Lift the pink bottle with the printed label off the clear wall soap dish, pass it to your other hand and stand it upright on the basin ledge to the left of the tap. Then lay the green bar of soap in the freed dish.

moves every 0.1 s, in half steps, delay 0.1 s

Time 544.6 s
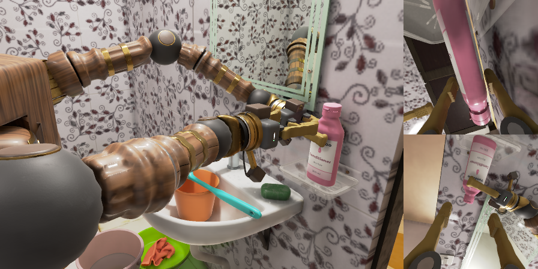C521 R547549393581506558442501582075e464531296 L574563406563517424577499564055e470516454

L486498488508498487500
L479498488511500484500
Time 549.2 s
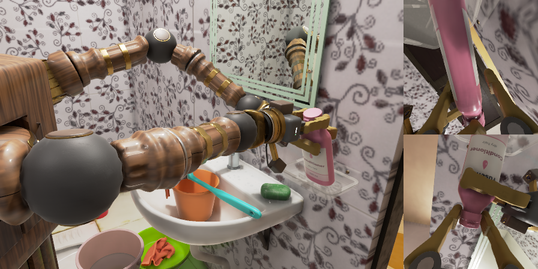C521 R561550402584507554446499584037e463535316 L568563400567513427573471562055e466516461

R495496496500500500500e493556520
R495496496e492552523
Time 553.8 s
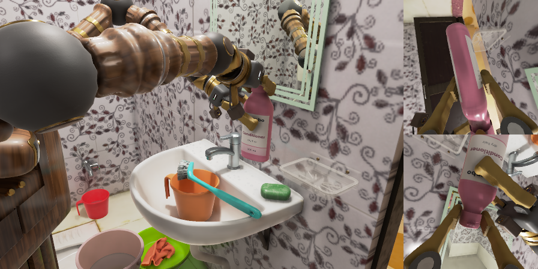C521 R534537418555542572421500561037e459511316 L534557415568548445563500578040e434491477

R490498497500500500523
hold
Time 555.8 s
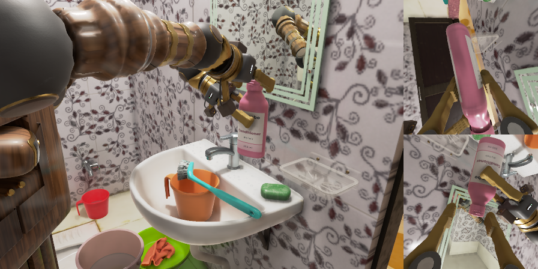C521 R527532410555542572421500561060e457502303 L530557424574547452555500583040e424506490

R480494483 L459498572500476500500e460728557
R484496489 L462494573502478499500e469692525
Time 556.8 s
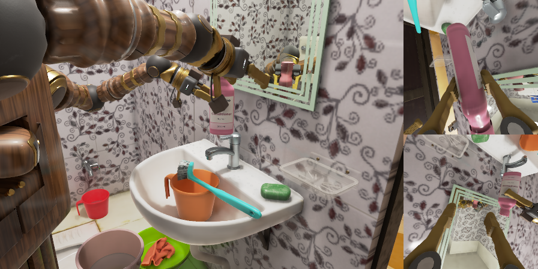C521 R524530407555542572420500561060e456500301 L515557463588547490511500599040e399563494

L463532639502464499500e472522489
L474544636502470499500e475510493
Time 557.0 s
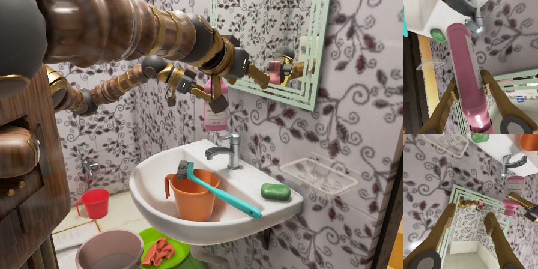C521 R524530407555542572420500561060e456500301 L510559477588547503497500600040e392568492

L482558630502474499500e476492501
L486572622500476500500
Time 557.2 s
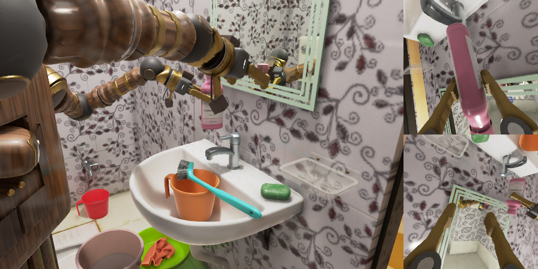C521 R524530407555542572420500561060e456500301 L509562485588547509490500600040e390569491

L489586610500478500500e489478508
R492502499 L492598598500480500500e498474511
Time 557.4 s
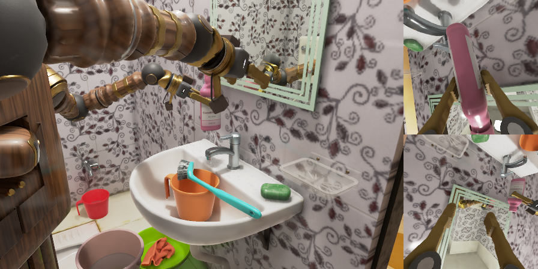C521 R524530407555542572420500561060e456500301 L508569498587547516482500598040e385569490

L495604581500482500500e505470514
L495606564500486500500e516482511
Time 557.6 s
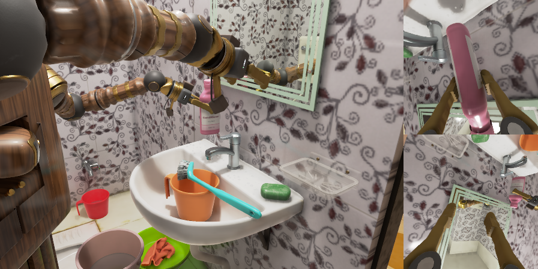C521 R524530407555542572420500561060e456500301 L508575504586547520478500598040e384568490

L495598544500490500500
L497586527
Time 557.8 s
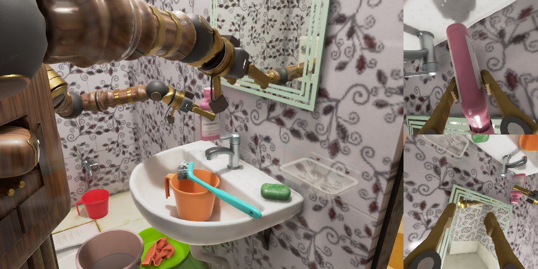C521 R524530407555542572420500561060e456500301 L508586511585547524472500596040e383567491

L498566514
L496548505
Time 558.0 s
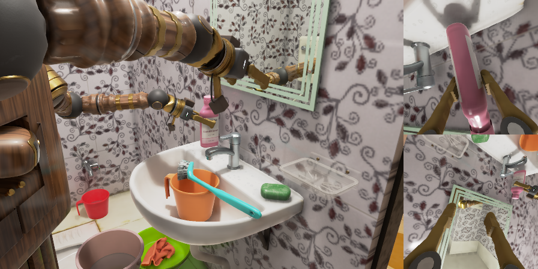C521 R524530407555542572420500561060e456500301 L508593513585547526471500596040e383568490

L496530501e528496507
L496518501e527490510
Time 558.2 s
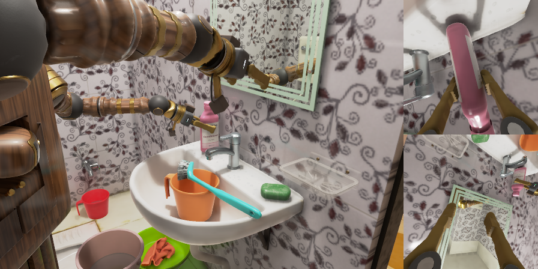C521 R524530407555542572420500561060e456500301 L508596513585547526471500596040e383568490

L497508500500500500500e528488511
hold
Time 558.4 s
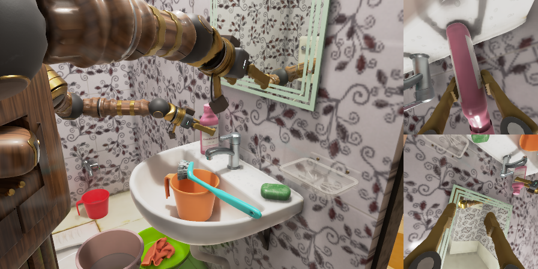C521 R524530407555542572420500561060e456500301 L508598513584547526471500596040e383568490

hold
hold
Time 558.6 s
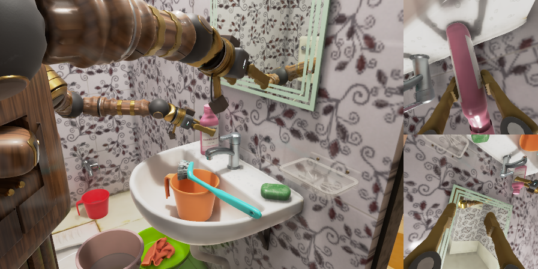C521 R524530407555542572420500561060e456500301 L508599513584547526471499596040e384567491

hold
L496496501500500500500
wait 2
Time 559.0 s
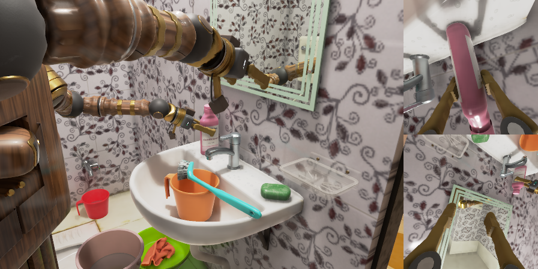C521 R524530407555542572420500561060e456500301 L508599513584547526471499596040e384567491

hold
hold
L497496500500500500533
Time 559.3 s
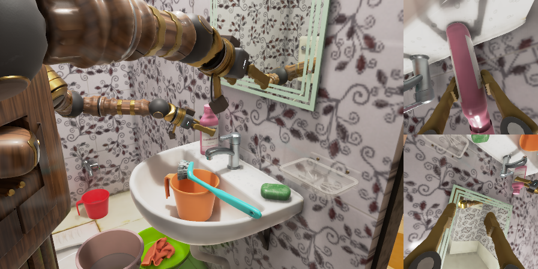C521 R524530407555542572420500561060e456500301 L508599514584547526471499596040e384566491

hold
hold
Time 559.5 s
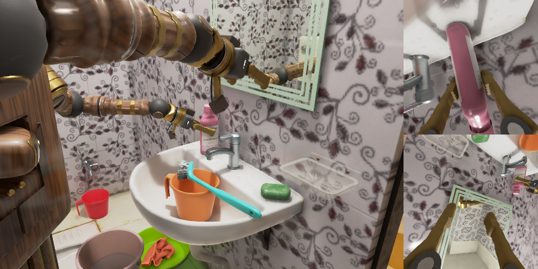C521 R524530407555542572420500561060e456500301 L508598514584547526471499596047e384566491

hold
hold
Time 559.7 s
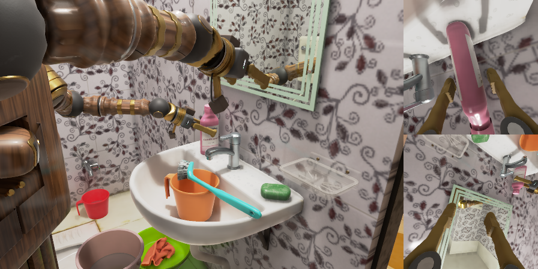C521 R524530407555542572420500561060e456500301 L508598514584547526471499596073e384566491

hold
hold
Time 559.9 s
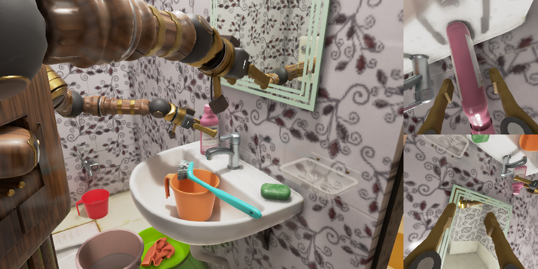C521 R524530407555542572420500561060e456500301 L508598514584547526471499596073e384566491

hold
hold
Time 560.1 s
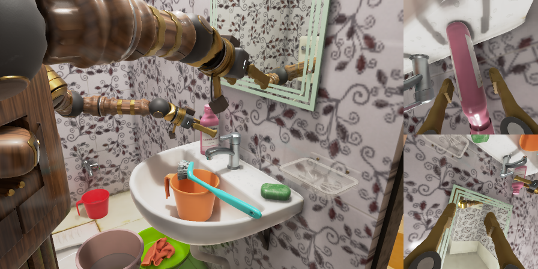C521 R524530407555542572420500561060e456500301 L508598514584547526471499596073e384566491

hold
L489498496499500498500
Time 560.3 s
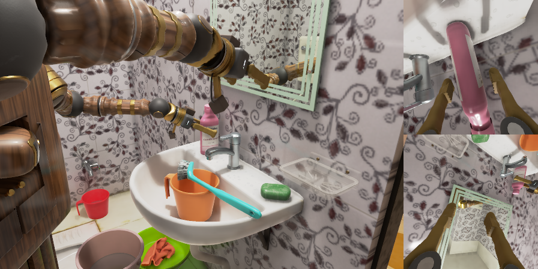C521 R524530407555542572420500561060e456500301 L508598514584547526471499596073e384566491

L478494491
L458484486
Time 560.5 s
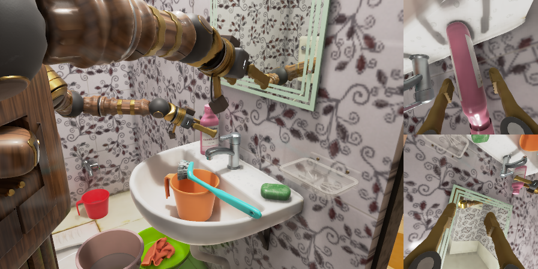C521 R524530407555542572420500561060e456500301 L508598513584547526471499596073e383567491

L441470481
L429460471498502501500e457494489
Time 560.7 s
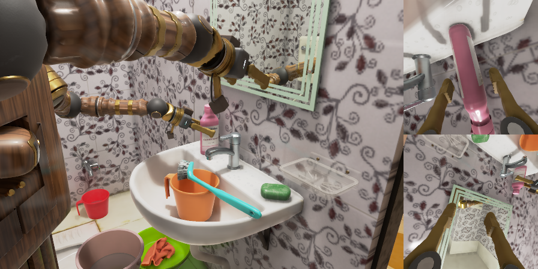C521 R524530407555542572420500561060e456500301 L504597512584547526470499596073e378566490

L430452459500506503500
L450452442500510507500
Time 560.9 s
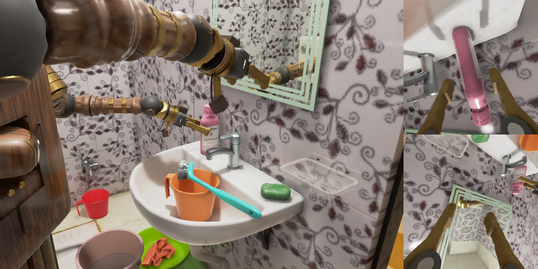C521 R524530407555542572420500561060e456500301 L500595511584547526471499596073e376566489

L477454425499514513500
L509460404500520517500e551464532
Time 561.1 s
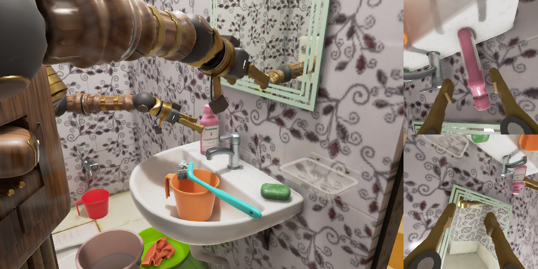C521 R524530407555542572420500561060e456500301 L495590505584549524473499596073e370563488

L535464390498526521500e588456545
L551468380501528524500e615448552
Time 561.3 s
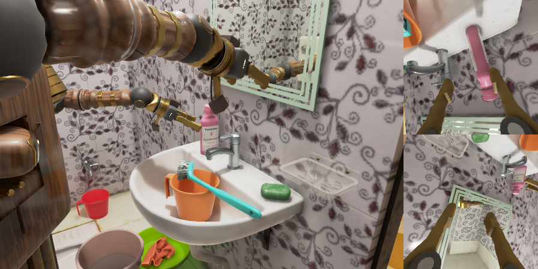C521 R524530407555542572420500561060e456500301 L495587500583552521477498597073e371562489

L559468377501530524500
L564474378502530526500
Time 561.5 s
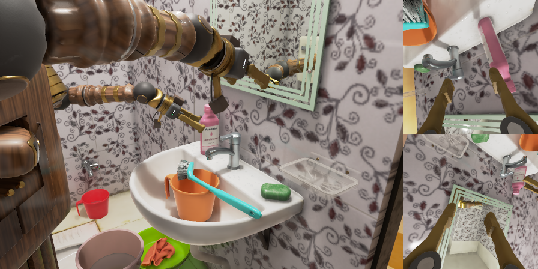C521 R524530407555542572420500561060e456500301 L499585490581557515485497599073e376559492

L568482380500530527500
L576496387500530527500
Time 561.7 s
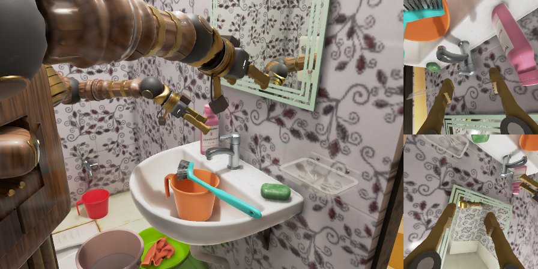C521 R524530407555542572420500561060e456500301 L506582478576564507495495600073e391552497

L581508393500532527500
L586520397500532527500
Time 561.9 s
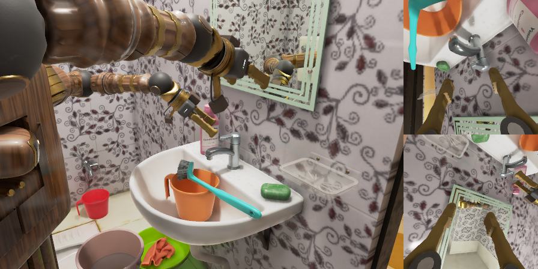C521 R524530407555542572421500561060e456500301 L512582469572570501504495600073e403545498

L584524406500530527500
L562520432500522520500
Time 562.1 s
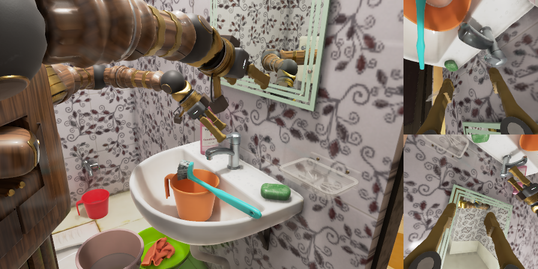C521 R524530407555542572421500561060e456500301 L519584461566575495513495599073e415538498

L534510462e594434473
Le555448480
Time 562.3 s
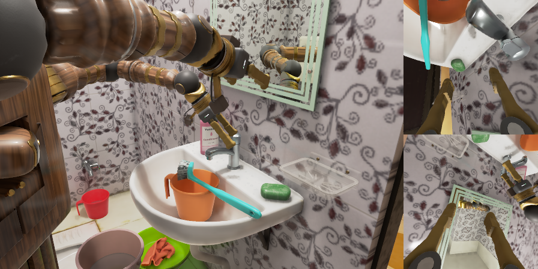C521 R525530407555542572421500561060e456500301 L525586455560579491520496598073e422533496

L498498497e538450484
L495498504e534452485
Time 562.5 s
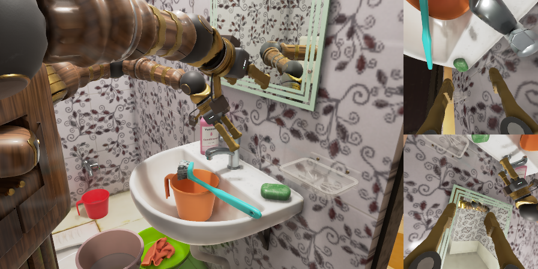C521 R524530407555542572420500561060e456500301 L526586454560580490521496598073e423531495

L492496506e533444483
L490496507e533432481
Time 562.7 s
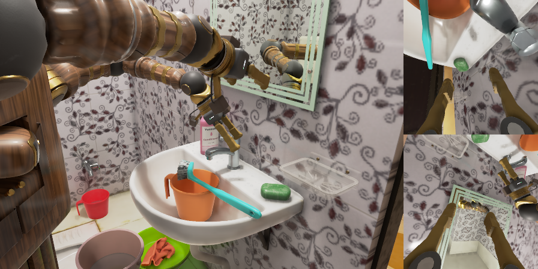C521 R524530407555542572420500561060e456500301 L526586454560579490521496598073e424530495

L489494508e537418476
Le541388465
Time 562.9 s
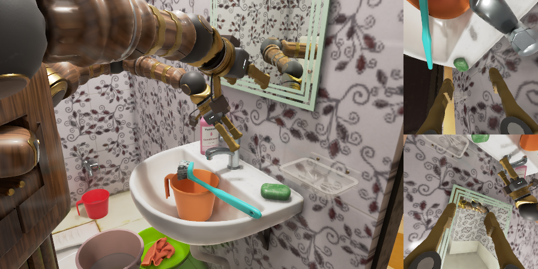C521 R524530407555542572420500561060e456500301 L526586454560579490521496598073e424528495

L490494507e552370452
L492496506e559364439
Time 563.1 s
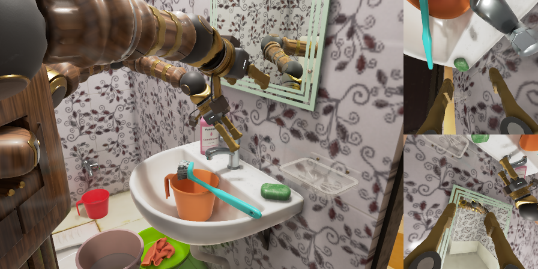C521 R524530407555542572420500561060e456500301 L526586454560579490521497598073e425518493

Le565374430
Le567388423
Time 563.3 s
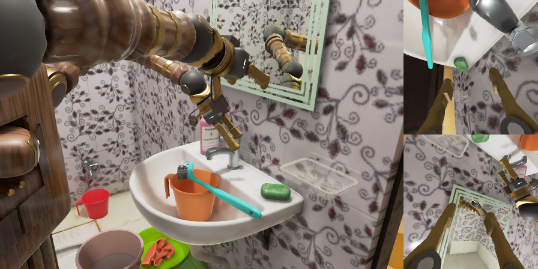C521 R524530407555542572420500561060e456500301 L526586454560579490521497598073e426513491

L492498503e570402416
Le570414413
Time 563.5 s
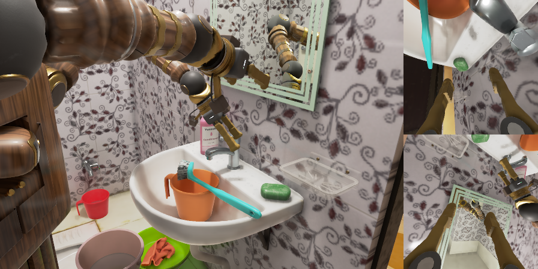C521 R524530407555542572420500561060e456500301 L526586454560579490521497598073e430500484

L493498500e569428412
Le567444419
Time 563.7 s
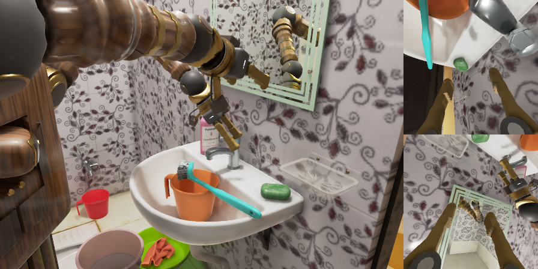C521 R524530407555542572420500561060e456500301 L526586454560579490521496598073e433493479

L493500500e561460428
L496500498500500500503e564468428
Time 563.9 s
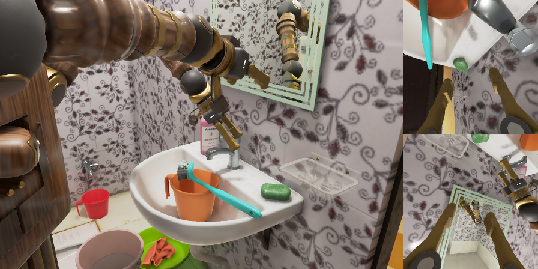C521 R524530407555542572420500561060e456500301 L526586454560579490521496598073e435490475

L521510477500506507503e608464371
L549522452502516516500e655470299
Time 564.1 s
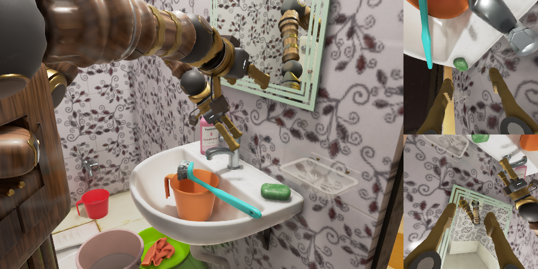C521 R524530407555542572420500561060e456500301 L526586454560579490521496598076e439487470

L571540431503522520500e678504270
L577552423503524520500
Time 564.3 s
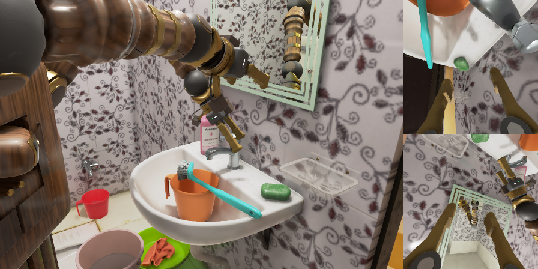C521 R524530407555542572420500561060e456500301 L529587452557581489524497597076e444484463

L570568436500520517500
L562578452499516513500
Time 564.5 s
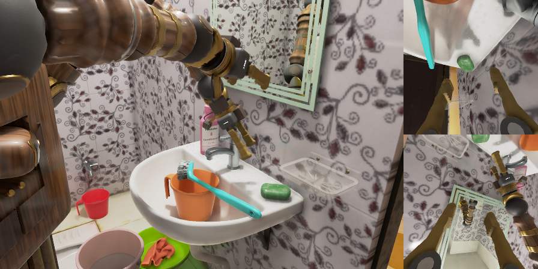C521 R525530406555542572421500561060e456500301 L537592444550585485532498595076e461487440

L552580469499510508500
L544576482501508504500
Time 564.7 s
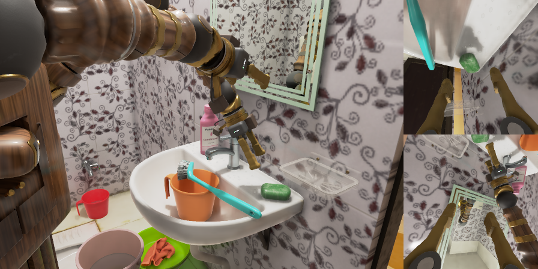C521 R524530407555542572420500561060e456500301 L543599440546587482536500593076e467494435

L531558492501504502500
L519542496
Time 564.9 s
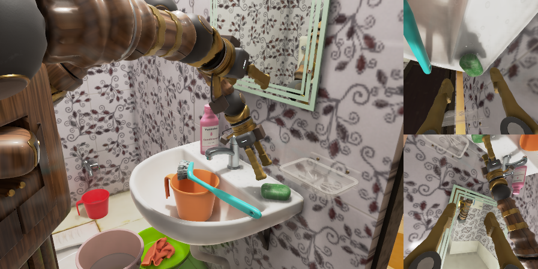C521 R524530407555542572420500561060e456500301 L546605438544588481538501592076e471500433

L509522498500500500500
hold
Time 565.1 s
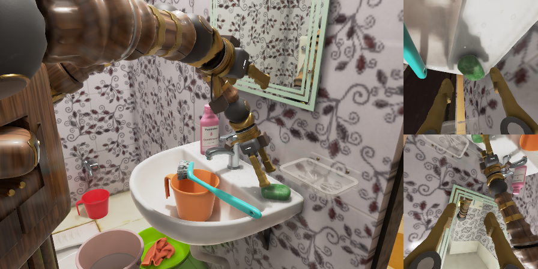C521 R524530407555542572420500561060e456500301 L548609438543588481539501592076e473503433

L500500503
hold
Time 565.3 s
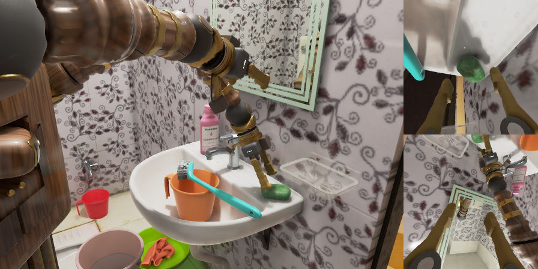C521 R524530407555542572420500561060e456500301 L549610438543588481539501592076e473504433

hold
hold
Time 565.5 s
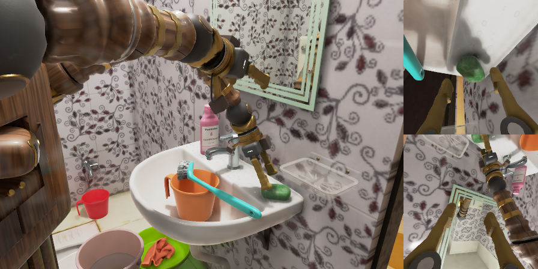C521 R524530407555542572420500561060e456500301 L549610438543588481539501592076e473504433

hold
L497502502
L500508503502500499500
L503516500
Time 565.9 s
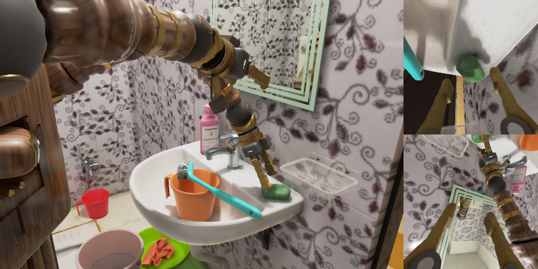C521 R524530407555542572420500561060e456500301 L549610438543588481539501592076e473504433

L507524500
L512530496
